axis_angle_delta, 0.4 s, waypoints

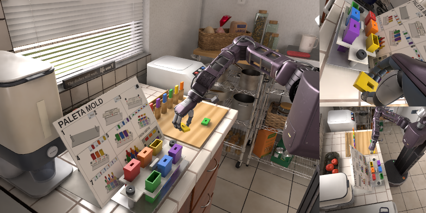R 468 -100 102, 0 0 -100, 71 70 0, 24, tips 12 20 104, 19 57 105, 5 57 104, -8 35 48, -18 35 43. Base. Camera 353 724 643, 22 -85 -48, -96 -27 3

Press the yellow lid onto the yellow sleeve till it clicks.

position: 2.1 3.7 1.6; rotation: 0.01 -0.01 -1.00 18.5; gripper: 0.9; thumb: 0.3 3.0 -1.1; index: -0.2 -1.7 -0.6; middle: -0.1 -1.4 -0.6; ring: -0.1 0.1 -0.1; little: 0.0 0.1 -0.1
base: 0.0 0.0 0.0
